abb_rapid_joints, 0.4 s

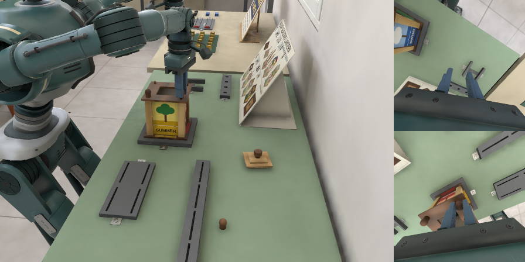R joints 111 11 -103 94 -70 80 95, 413 20 172, 0 0 -100, -26 -97 0, 17. L joints 129 78 -112 123 -74 100 60, 342 336 215, 0 0 -100, -26 96 0, 32. Torso joints 404. Base. Camera 564 -963 621, -9 86 -51, 99 11 1
T_ROB_R: MoveAbsJ [110.6,10.9,-102.6,94.2,-70.2,80.4,94.6], vmax, fine, tool0;
T_ROB_R: g_MoveTo 17.4;
T_ROB_L: MoveAbsJ [129.3,78.0,-111.5,122.6,-74.1,100.2,59.8], vmax, fine, tool0;
T_ROB_L: g_MoveTo 32.4;
Set_torso [403.6];
Set_base [0.0,0.0,0.0];

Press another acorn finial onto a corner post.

T_ROB_R: MoveAbsJ [109.8,10.7,-103.3,94.5,-71.1,79.6,94.9], vmax, fine, tool0;
T_ROB_R: g_MoveTo 0.0;
T_ROB_L: MoveAbsJ [129.2,77.9,-111.5,122.4,-74.1,100.1,59.8], vmax, fine, tool0;
